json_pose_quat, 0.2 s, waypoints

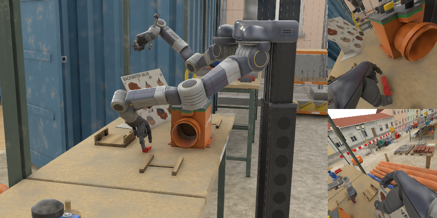R 471 -409 401, -7 82 -57, 100 9 0, 44, tips 15 17 124, 23 76 126, 6 76 125, -10 40 66, -21 39 60. L 485 103 38, -23 10 -97, 39 92 0, 47, tips 15 -5 125, 15 -90 126, 6 -44 74, -10 -40 66, -22 -39 60. Base. Camera 572 1748 544, -9 -97 -21, -100 10 0
{"right": {"position": [0.471, -0.409, 0.401], "rotation": [0.341, -0.597, -0.656, -0.312], "gripper": 0.044, "thumb": [0.015, 0.017, 0.124], "index": [0.023, 0.076, 0.126], "middle": [0.006, 0.076, 0.125], "ring": [-0.010, 0.040, 0.066], "little": [-0.021, 0.039, 0.060]}, "left": {"position": [0.485, 0.103, 0.038], "rotation": [0.124, -0.195, -0.972, -0.026], "gripper": 0.047, "thumb": [0.015, -0.005, 0.125], "index": [0.015, -0.090, 0.126], "middle": [0.006, -0.044, 0.074], "ring": [-0.010, -0.040, 0.066], "little": [-0.022, -0.039, 0.060]}, "base": [0.000, 0.000, 0.000]}

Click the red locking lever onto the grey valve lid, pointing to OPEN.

{"right": {"ring": [-0.010, 0.041, 0.065]}, "left": {"position": [0.486, 0.104, 0.020], "rotation": [0.128, -0.202, -0.971, -0.026], "gripper": 0.051, "thumb": [0.015, -0.002, 0.125], "index": [0.015, -0.092, 0.126], "middle": [0.007, -0.043, 0.075], "ring": [-0.010, -0.040, 0.065], "little": [-0.021, -0.040, 0.060]}}
